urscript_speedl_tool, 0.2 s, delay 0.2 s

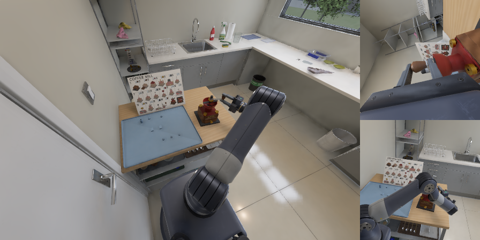R 299 538 657, -72 -2 70, -4 100 0, 42. Base. Camera 748, 0 76 64, 100 0 0

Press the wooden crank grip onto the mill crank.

speedl(in_tool([0.000, 0.000, 0.000, 0.00, 0.00, 0.00]), a=5)
rq_move(196)
set_base([0.000, 0.000, 0.00])
